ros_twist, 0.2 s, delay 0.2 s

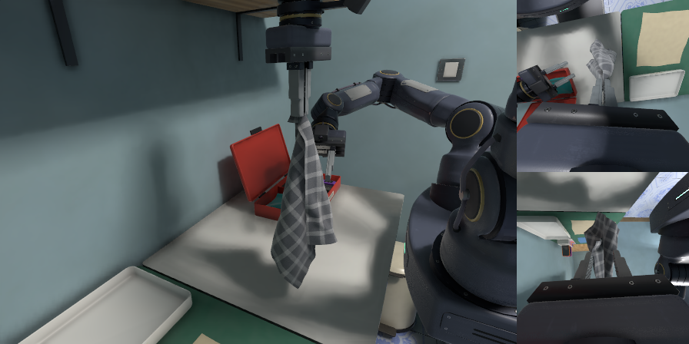R 374 52 214, -18 85 -50, -98 -21 0, 38. L 367 180 377, 0 -1 -100, 24 97 -1, 3. Base. Camera 190 631 451, 47 -81 -36, -87 -49 -4

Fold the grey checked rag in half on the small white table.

right_twist: {linear: {x: 0.000, y: 0.000, z: 0.000}, angular: {x: 0.00, y: 0.00, z: 0.00}}
right_gripper: {position: 0.038}
left_twist: {linear: {x: 0.000, y: 0.000, z: 0.000}, angular: {x: 0.00, y: 0.00, z: 0.00}}
left_gripper: {position: 0.006}
cmd_vel: {linear: {x: 0.000, y: 0.000}, angular: {z: 0.00}}
